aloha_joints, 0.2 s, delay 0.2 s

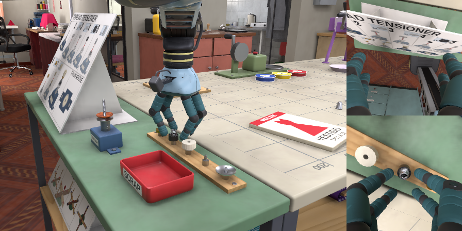R joints 96 17 -110 70 101 -75 -60, 553 -82 34, 0 0 -100, -34 94 0, 30, tips 19 -23 131, 19 23 131, -19 20 131, -19 -20 131. L joints 144 42 -130 75 -55 101 -68, 498 312 329, 0 0 -100, 0 -100 0, 112, tips 19 66 131, 19 -66 131, -19 -66 131, -19 66 131. Torso joints 642. Camera 151 -556 272, 60 73 -32, 77 -63 0
[2.511, 0.732, -2.265, 1.303, -0.951, 1.766, -1.179, 1.00, 0.019, 0.066, 0.131, 0.019, -0.066, 0.131, -0.019, -0.066, 0.131, -0.019, 0.066, 0.131, 1.674, 0.299, -1.917, 1.220, 1.771, -1.309, -1.042, 0.27, 0.019, -0.023, 0.131, 0.019, 0.023, 0.131, -0.019, 0.020, 0.131, -0.019, -0.020, 0.131, 0.642]

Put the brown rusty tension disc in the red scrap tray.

[2.511, 0.733, -2.265, 1.304, -0.951, 1.766, -1.179, 1.00, 0.019, 0.066, 0.131, 0.019, -0.066, 0.131, -0.019, -0.066, 0.131, -0.019, 0.066, 0.131, 1.706, 0.308, -1.898, 1.238, 1.784, -1.345, -1.032, 0.24, 0.019, -0.022, 0.132, 0.019, 0.021, 0.131, -0.019, 0.021, 0.131, -0.019, -0.021, 0.131, 0.642]
